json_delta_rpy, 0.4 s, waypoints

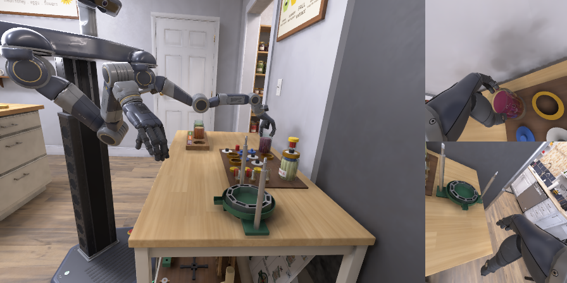R 475 -77 209, 0 0 -100, 100 0 0, 96, tips 15 -12 123, 21 106 124, 4 106 125, -13 107 122, -28 104 102. L 546 725 123, -1 0 -100, -59 -81 1, 55, tips 15 -11 124, 24 -80 125, 6 -80 125, -10 -40 61, -21 -40 55. Base. Camera 927 -436 406, -53 80 -28, 82 56 5

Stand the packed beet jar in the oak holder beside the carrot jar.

{"right": {"position": {"x": -0.2, "y": -0.2, "z": 0.3}, "rotation": {"roll": 0.1, "pitch": 0.0, "yaw": 0.0}}, "left": {"position": {"x": -28.4, "y": -13.5, "z": 50.0}, "rotation": {"roll": 0.0, "pitch": -0.2, "yaw": -0.1}, "grip": 0.42, "thumb": {"thumb_x": 3.3, "thumb_y": -35.2, "thumb_z": -8.3}, "index": {"index_x": -2.2, "index_y": 19.1, "index_z": -3.4}, "middle": {"middle_x": 0.1, "middle_y": 19.2, "middle_z": -5.0}, "ring": {"ring_x": 0.1, "ring_y": -1.0, "ring_z": -4.6}, "little": {"little_x": 0.0, "little_y": -0.3, "little_z": -3.2}}, "base": {"forward": 0.0, "left": -0.1, "turn_left": 0.0}}
